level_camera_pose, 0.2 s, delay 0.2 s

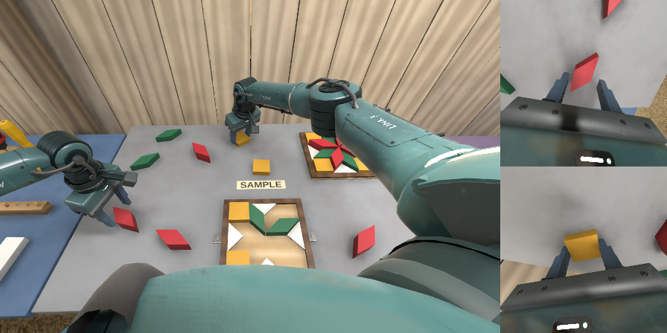R -35 520 613, -12 98 18, -81 1 -59, 53. L -330 479 281, -1 100 1, -25 0 -97, 53. Base. Head -26 48. Camera 542, 0 74 67, 100 0 0
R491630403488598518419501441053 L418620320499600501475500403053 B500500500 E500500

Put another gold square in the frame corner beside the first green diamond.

R491629403488598518419501441043
